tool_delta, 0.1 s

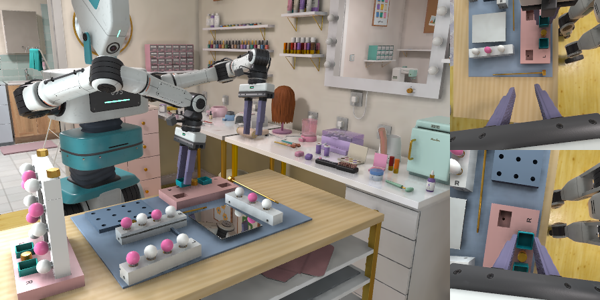R -136 439 1225, -15 98 -10, -58 0 82, 38. L 99 297 1327, -8 97 -23, -69 11 72, 47. Base. Camera 503, 0 27 96, 100 -1 0

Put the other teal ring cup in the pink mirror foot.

R500500502504495501494 L500500500
